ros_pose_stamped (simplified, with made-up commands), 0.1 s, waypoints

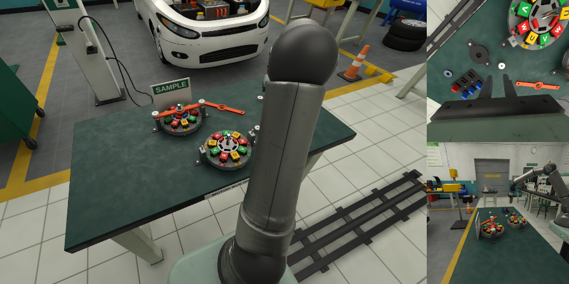R 477 -351 190, 8 1 -100, 53 84 5, 23. Camera 4 119 671, 60 -26 -76, -40 -91 0
pose: {position: {x: 0.4771, y: -0.3515, z: 0.1904}, orientation: {x: 0.278, y: 0.960, z: 0.014, w: 0.038}}
gripper: {position: 0.0230}

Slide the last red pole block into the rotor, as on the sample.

pose: {position: {x: 0.4756, y: -0.3871, z: 0.1874}, orientation: {x: 0.238, y: 0.970, z: 0.011, w: 0.048}}
gripper: {position: 0.0256}
